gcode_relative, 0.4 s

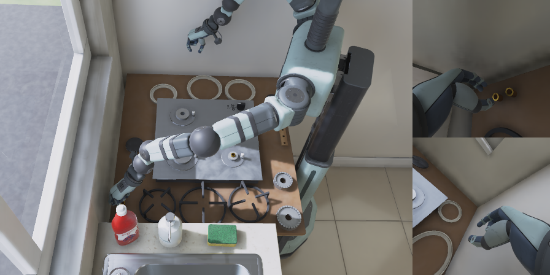R 498 -139 231, -1 1 -100, 98 18 -1, 13, tips 13 21 105, 13 58 105, 5 36 62, -8 34 55. L 549 509 57, -1 0 -100, -64 -77 0, 28, tips 13 -19 105, 20 -60 106, 5 -60 105, -8 -34 55. Base. Camera 124 1096 1429, 13 -56 -81, -95 -31 6

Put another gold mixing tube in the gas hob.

T1 G91 G1 X0.0 Y0.0 Z0.0 A0.0 B0.0 C0.0 S13.2
T2 G91 G1 X-1.8 Y-1.1 Z-9.5 A0.0 B0.0 C0.0 S27.9
